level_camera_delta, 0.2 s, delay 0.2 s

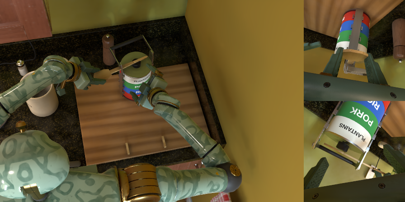R 29 1268 753, -40 50 77, -47 61 -64, 110. L -125 1267 766, 63 71 33, -46 0 89, 43. Base. Camera 1489, 5 88 47, 100 -5 0

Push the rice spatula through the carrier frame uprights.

R500500500500500500500 L505500502500500500490 B500500500
